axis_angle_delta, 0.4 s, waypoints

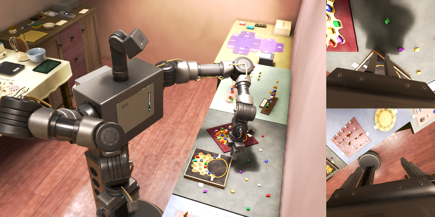R 446 -382 404, 0 0 -100, 0 -100 0, 110. L 433 382 58, 0 0 -100, 76 -65 0, 22. Camera 898 -715 1206, -52 61 -60, 75 66 0

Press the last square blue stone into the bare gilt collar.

right position: 0.0 0.1 0.0; rotation: -0.28 0.19 -0.94 0.1
left position: 11.5 11.4 -2.4; rotation: 0.00 -0.01 1.00 29.2
